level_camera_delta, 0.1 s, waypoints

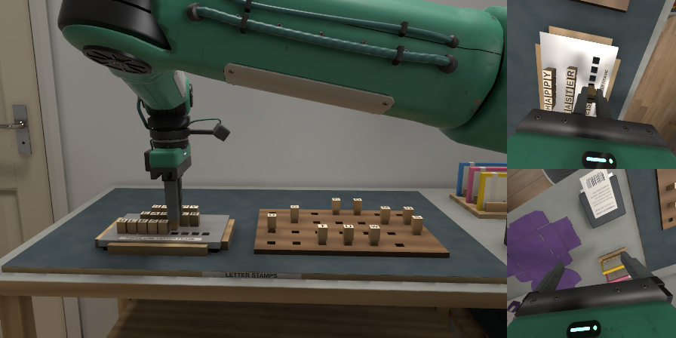R 620 74 780, 0 100 0, -95 0 30, 110. L -146 241 734, 1 100 0, -6 1 -100, 16. Base. Camera 320, 0 22 98, 100 1 0

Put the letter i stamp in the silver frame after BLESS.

R500500500500500500500 L500522500500500500484 B500500500
